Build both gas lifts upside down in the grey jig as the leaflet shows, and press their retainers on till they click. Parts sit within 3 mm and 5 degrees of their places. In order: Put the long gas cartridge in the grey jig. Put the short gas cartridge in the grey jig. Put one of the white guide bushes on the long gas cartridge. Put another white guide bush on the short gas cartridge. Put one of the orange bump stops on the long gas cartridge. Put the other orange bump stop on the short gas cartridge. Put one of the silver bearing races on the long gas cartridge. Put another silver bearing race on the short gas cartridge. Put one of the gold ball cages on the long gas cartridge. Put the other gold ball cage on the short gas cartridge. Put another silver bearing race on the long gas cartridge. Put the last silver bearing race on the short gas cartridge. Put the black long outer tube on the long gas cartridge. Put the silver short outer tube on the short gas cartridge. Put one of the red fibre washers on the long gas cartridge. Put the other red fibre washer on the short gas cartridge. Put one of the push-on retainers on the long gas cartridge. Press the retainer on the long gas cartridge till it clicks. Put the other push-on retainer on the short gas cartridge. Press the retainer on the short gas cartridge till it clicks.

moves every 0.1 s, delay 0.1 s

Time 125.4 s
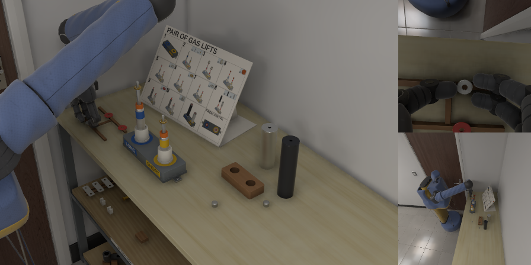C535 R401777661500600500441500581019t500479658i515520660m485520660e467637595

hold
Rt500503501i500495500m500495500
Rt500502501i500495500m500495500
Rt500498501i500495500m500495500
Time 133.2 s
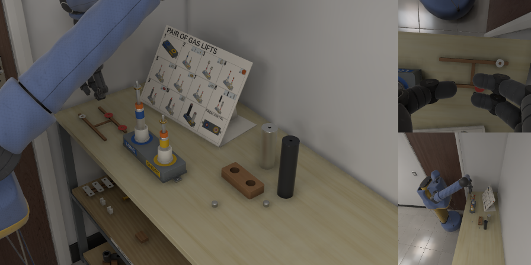C535 R408748656500600499441501581020t500478658i515520660m485520660e468618581

R472537528e482529539
R473536527e482529536
R477533523e485527530
R483529516e489523523
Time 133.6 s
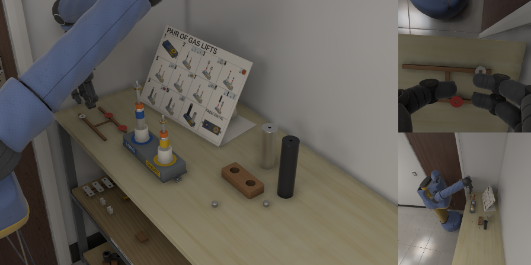C535 R397764668500600499441501581020t500478658i515520660m485520660e460630597

R491521509
R495516503
R499508500
hold
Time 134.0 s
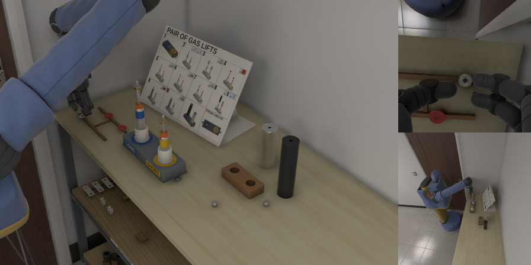C535 R394773672500600499441501581020t500478658i515520660m485520660e458635602

hold
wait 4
R499499499
hold
hold
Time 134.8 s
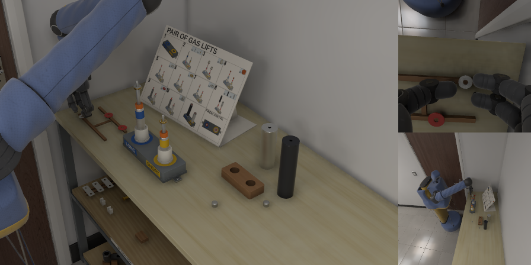C535 R394773671500600500441500581020t500478658i515520660m485520660e459635601

hold
R499505500
R499511500
R499512500
R499508500
